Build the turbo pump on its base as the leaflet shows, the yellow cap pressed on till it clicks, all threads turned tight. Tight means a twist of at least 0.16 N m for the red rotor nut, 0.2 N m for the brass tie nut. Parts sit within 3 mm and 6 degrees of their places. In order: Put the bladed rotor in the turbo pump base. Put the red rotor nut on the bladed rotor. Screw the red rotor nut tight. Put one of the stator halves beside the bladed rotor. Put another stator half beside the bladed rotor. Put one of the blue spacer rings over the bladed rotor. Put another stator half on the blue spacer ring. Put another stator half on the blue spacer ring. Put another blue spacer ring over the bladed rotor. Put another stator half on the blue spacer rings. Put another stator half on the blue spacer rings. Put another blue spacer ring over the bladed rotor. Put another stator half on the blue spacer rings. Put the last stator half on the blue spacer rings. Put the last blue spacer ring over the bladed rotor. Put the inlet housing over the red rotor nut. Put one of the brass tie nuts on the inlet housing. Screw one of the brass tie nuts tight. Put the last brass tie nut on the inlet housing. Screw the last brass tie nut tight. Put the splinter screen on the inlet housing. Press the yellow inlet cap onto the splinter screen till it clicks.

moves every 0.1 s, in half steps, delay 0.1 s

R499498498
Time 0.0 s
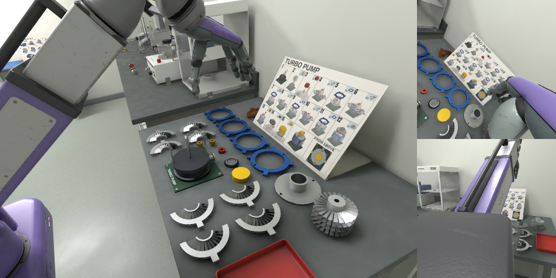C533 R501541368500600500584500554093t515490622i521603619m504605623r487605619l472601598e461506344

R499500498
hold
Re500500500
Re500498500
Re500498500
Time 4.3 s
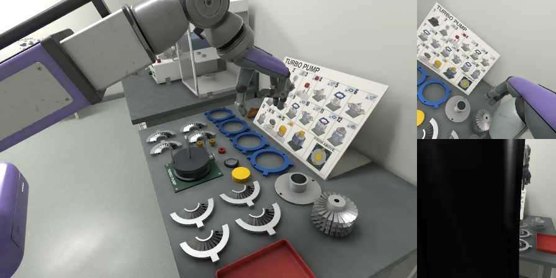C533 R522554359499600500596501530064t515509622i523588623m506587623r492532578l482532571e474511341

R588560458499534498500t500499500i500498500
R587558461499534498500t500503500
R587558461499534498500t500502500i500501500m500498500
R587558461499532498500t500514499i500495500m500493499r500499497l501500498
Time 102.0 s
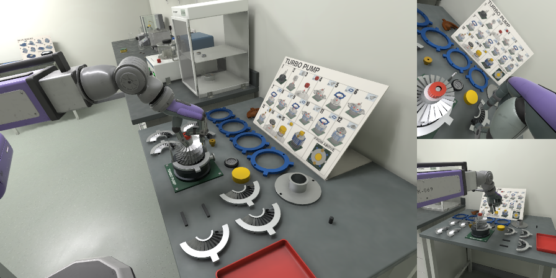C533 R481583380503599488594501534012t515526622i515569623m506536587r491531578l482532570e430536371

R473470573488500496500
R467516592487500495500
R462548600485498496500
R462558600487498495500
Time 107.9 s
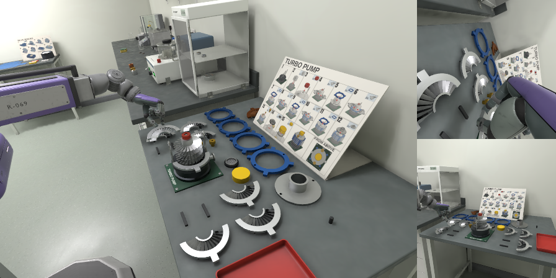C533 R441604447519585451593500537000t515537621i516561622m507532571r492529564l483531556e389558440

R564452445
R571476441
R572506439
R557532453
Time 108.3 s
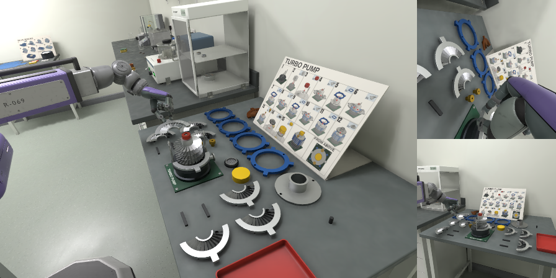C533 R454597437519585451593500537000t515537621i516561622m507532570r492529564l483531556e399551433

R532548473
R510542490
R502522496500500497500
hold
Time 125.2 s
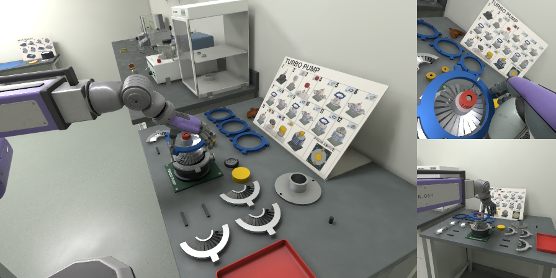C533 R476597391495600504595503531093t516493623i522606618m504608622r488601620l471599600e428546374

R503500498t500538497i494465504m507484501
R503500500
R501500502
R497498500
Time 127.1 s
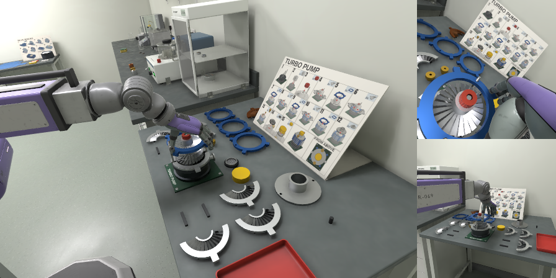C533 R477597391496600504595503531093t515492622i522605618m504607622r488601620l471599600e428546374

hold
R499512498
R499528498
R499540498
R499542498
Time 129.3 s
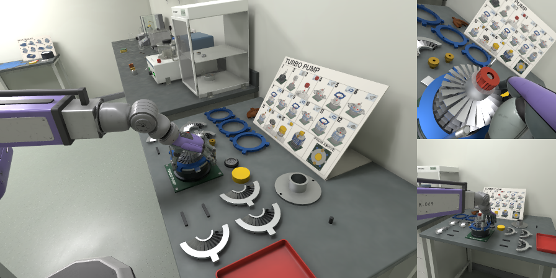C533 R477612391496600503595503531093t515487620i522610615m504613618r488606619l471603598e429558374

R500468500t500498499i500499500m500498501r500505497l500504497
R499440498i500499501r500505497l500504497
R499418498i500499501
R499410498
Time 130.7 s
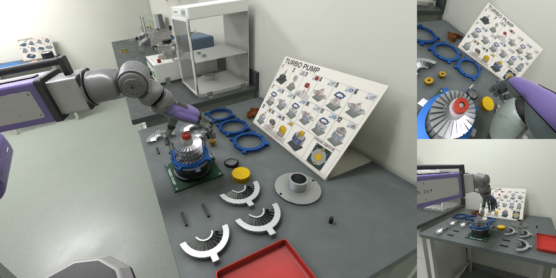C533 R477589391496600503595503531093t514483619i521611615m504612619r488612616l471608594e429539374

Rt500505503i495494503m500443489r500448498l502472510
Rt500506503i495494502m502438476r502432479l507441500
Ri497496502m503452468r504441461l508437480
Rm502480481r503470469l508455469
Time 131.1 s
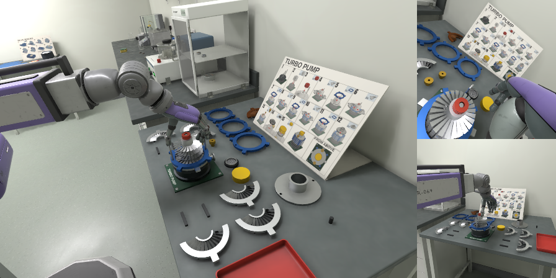C533 R477589391496600503595503531080t515487621i517605618m504559612r488563615l474578604e429539374

Rm501494492r501491485l505481475
R499498498m500497494r501498497
R502500496t500503500i500498500r501498494l502498495
R516504484496500498500t501507500i500495501m500498496
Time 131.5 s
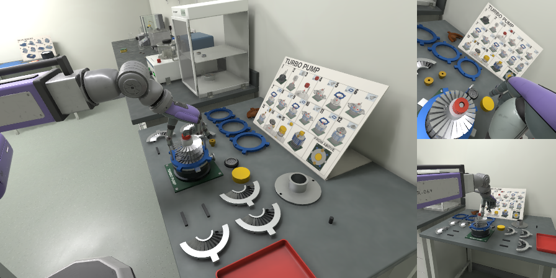C533 R477589391496600503595503531066t515490622i516604618m506538591r491533584l481533573e429539374

R534514469492498496500t501509500i500493502
R554532452488498494500t500510500i500491503
R568550440485496493500t500511500
R574560436484496491500t499511500i499495501
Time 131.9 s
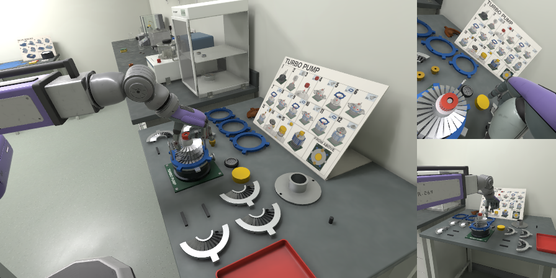C533 R483592386498600499595502531052t516499622i516596621m506536587r491532579l482532570e434542372

R574560436484496491500t500511500i500494501
R572560435483496490500t500508500i500492501
R573560434483496490500t500506500i500492501
R572560435483496490500t500504500i500492501
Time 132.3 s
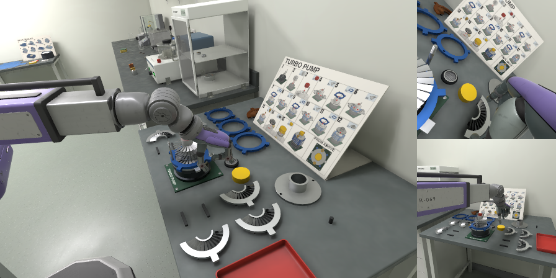C533 R498604373503599488594501534035t515512622i515588622m506536587r492532579l482532570e446552365

R572560435483496490500t500504500i500491500
R561552445484496491500t500504500i500490500
R546538458488498494500t500505500i500490500
R526520477t500506500i499495500
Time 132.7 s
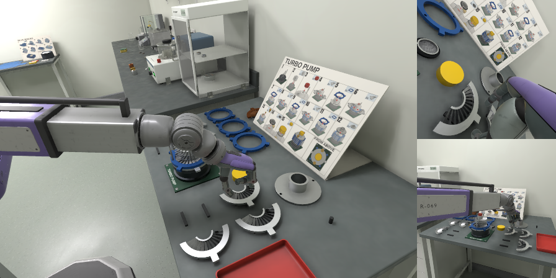C533 R510614361508597479593500536026t515517622i516579623m506536587r492532579l482532570e458562358

R509506491498500497500t500506500i499496500
Rt500502500i500498500
Rt501507498i502486498m500499498r500499497l500500499
Rt499500500i500498500m500500499r500500499l500501500
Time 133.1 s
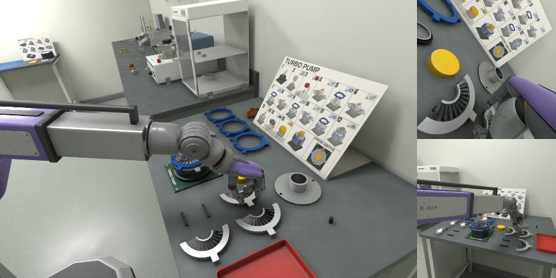C533 R515618357511596476593499537015t515523622i515571623m506536587r492532579l482532570e460565357

R500506500t499500500i499500500m500500501
R500522500t501511497i501492498m500500499r500499498l500500499
R500534500501500502500t500500501i499500500m500500501r500500499l500500501
R497538500t500502501i500501500
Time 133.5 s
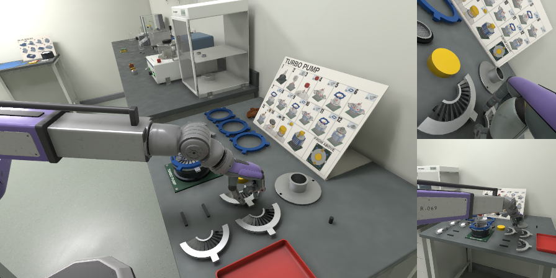C533 R515620357511596476593499537008t515527621i515565623m506536587r492532578l482532570e461567357

R499528498t500505499i500497499m500500499r500500499l500500501
R499514498t502521492i503480494m500499496r500499496l501499497
Rt502521492i503479494m500498496
Ri503482494m500498496r500499496l501499496
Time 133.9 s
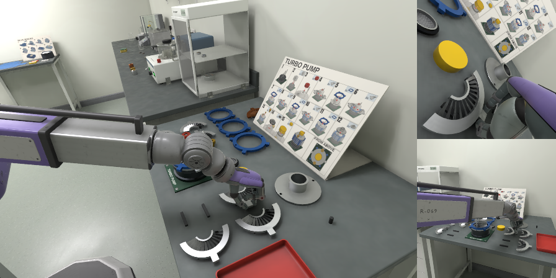C533 R515626357510597476593499537000t515533620i516560622m506536585r492531577l482532569e461572356

Rt502518492i503481493m500498496r500499496l501499496
Rt503521491i504479492m501499496r500499496
Rt503522491i504478492m501499496r500499496l501500497
Rt503523490i505476491m500499496r500499496
Rt503525489i505474490r500499496l501501498
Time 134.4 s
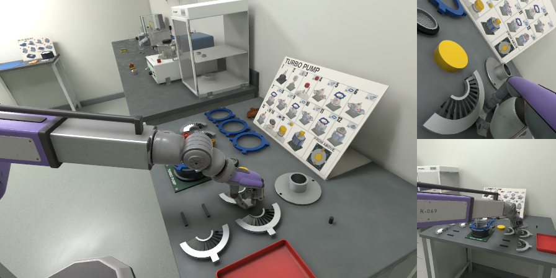C533 R515626357510597476593499537000t516534620i516559622m507533579r492530571l483530563e461572356

Rt504529487i506470487m500500497
Rt504530486i506469486r500500497
hold
Rt504532484i506467485m500500499r500500497
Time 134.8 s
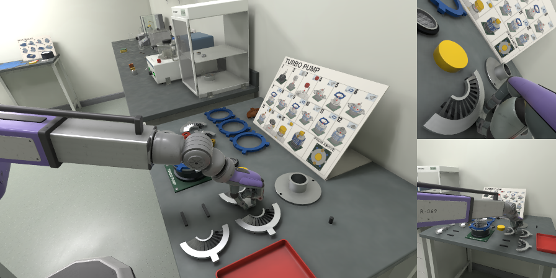C533 R515626357510597476593499537000t516535621i516559622m507533575r492529569l483531560e461572356

Rt504532483i507466484m500500499l501500500
Rt505533482i507465483m500500498l500500499
Rt505535481i507465482r499500497
Rt506536480i508464481
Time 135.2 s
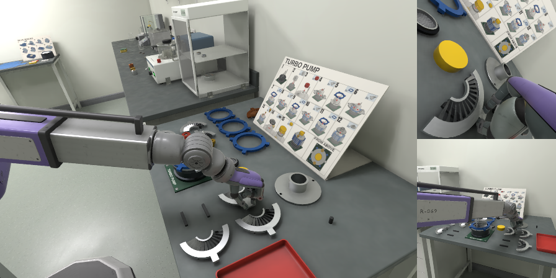C533 R515626357510597476593499537000t515535621i516559622m507533573r492529567l483531559e461572356

hold
Rt506537478i508462479m500500499r500501497l501500500
Rt506538477i508461479
Rt507539476i509461478m500500498r500500497l501500500
R498486501t507540475i509460477l501500500
R498460501i509459476
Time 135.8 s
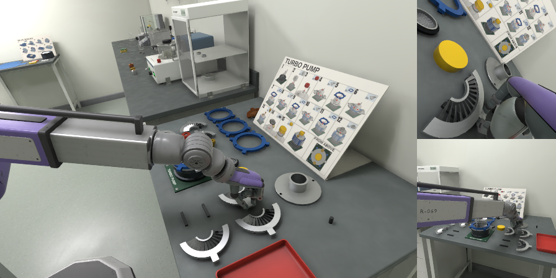C533 R515626357510597476593499537000t515535621i516559622m507533571r492529565l483531558e461572356

R498436501
R497422500
R488420504
R472418510
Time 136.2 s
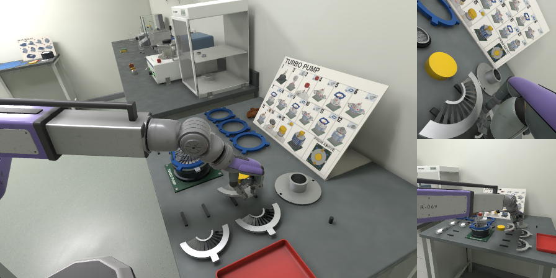C533 R515614357510597476593499537000t515535621i516559622m507533571r492529564l483531557e461563357

R449430521
R425450533
R405472542
R395486545
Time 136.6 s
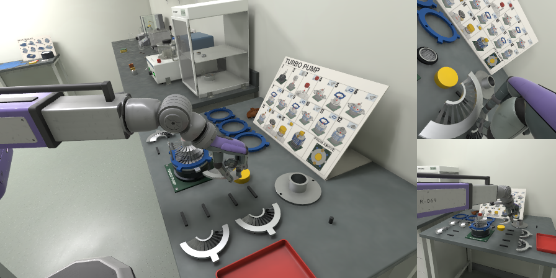C533 R504602362510597476593499537000t515535621i516559622m507533571r492529564l483531557e452552360

R402496542500500500500
R419500535
R446500523500500500500
R472500512
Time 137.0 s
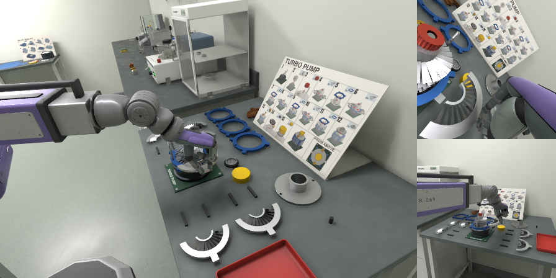C533 R486601370511596476593499537000t514535621i516559622m507533571r492529564l483531557e433551366

hold
hold
Rt509540474m500500499l501500500
R498500501
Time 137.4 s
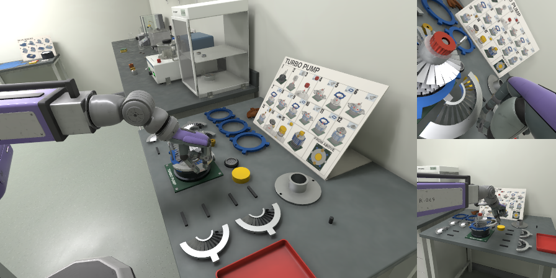C533 R484601371511596476593499537000t514535621i516559622m507533571r492529564l483531557e429551368

R497508507502502499500
R496518515502506499500
R495524518501508502500
R496526515
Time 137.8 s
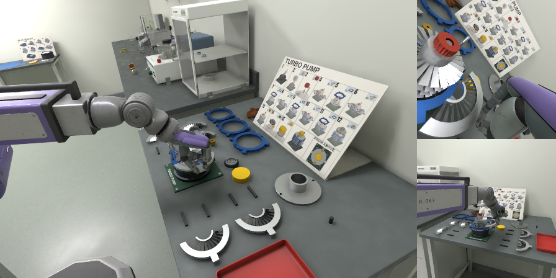C533 R484604372511597476594498535000t516535621i516559622m507533570r492529564l483531557e429552369

R499524508500504500500
R498524504
R498516501
hold
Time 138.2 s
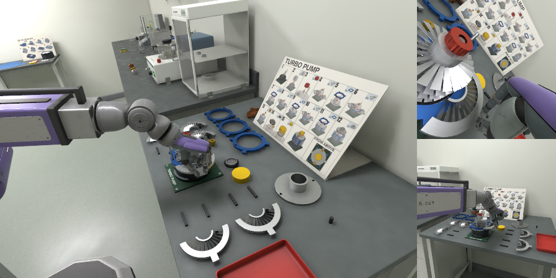C533 R484609374509597476595499532000t516535621i516559622m507533570r492529564l483531557e429556372

R499498498
hold
hold
R498498501500496500500
R500498503500492500500
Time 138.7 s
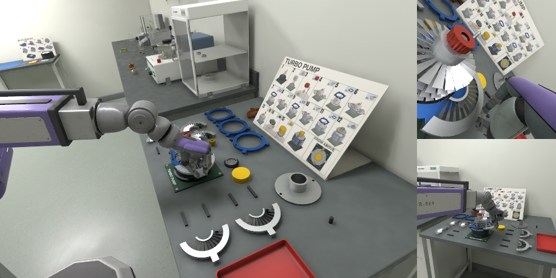C533 R484609374510597476595499532000t516535621i516559622m507533570r492529564l483531557e429557371

R497498507500492500500
R496500508
R494500509
R495498511
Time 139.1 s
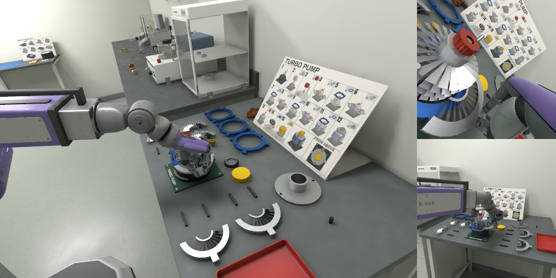C533 R483609375510597476593499536000t516535621i516559622m507533570r492529564l483531557e429557371

R494498512
R494498512
R494500512
R495498511
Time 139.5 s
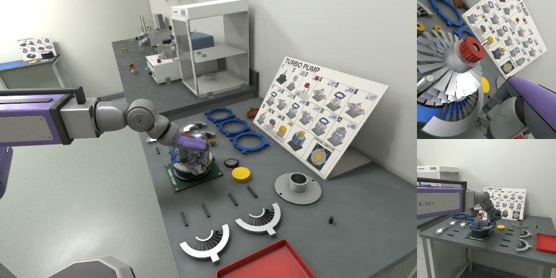C533 R482609378510597476593499536000t516535621i516559622m507533570r492529564l483531557e428557373

R495498511
R495498511
R494500512
R494500512
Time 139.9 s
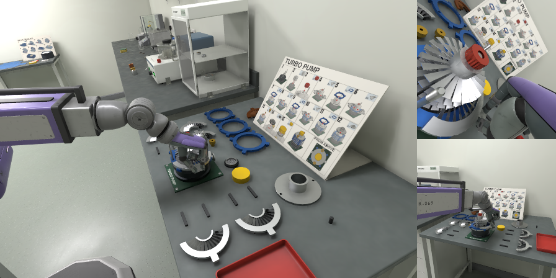C533 R481609380510597476593499536000t516535621i516559622m507533570r492529564l483531557e427557375

R494498512
R495498511
R495498511
R495498511
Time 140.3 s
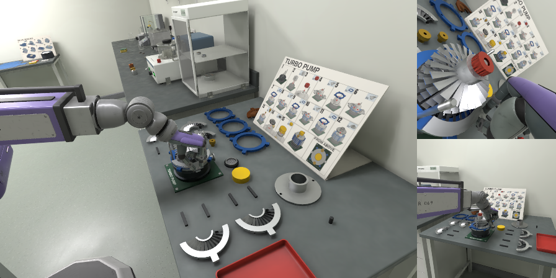C533 R480609382510597476593499536000t516535621i516559622m507533570r492529564l483531557e426557377

R494498512
R495498511
R496500508
hold
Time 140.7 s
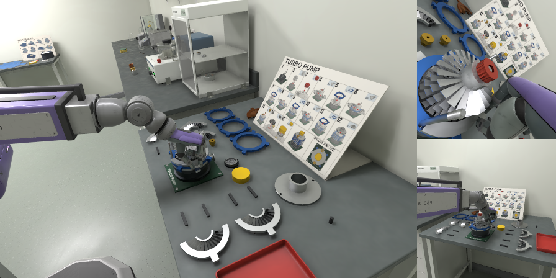C533 R479609385510597476593499536000t515535621i516559622m507533570r492529564l483531557e425557379

R499498498
hold
hold
hold
hold
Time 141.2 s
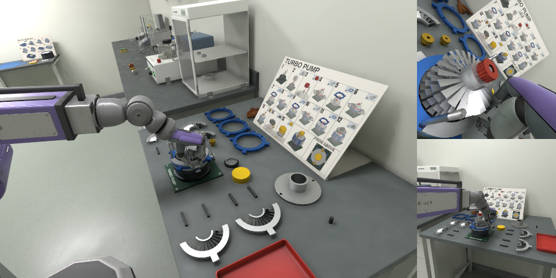C533 R479609385510597476593499536000t515535621i516559622m507533570r492529564l483531557e425557379

hold
R499500498t505530484i506470486
R500500497t501510497i501491498r500500499l501500500
Rt500499500i500501500r500499500l500499500
Rr499500500l500500501
Rt500500499r500501500l500500501
Rt501500499i500501500r500501500l500501500
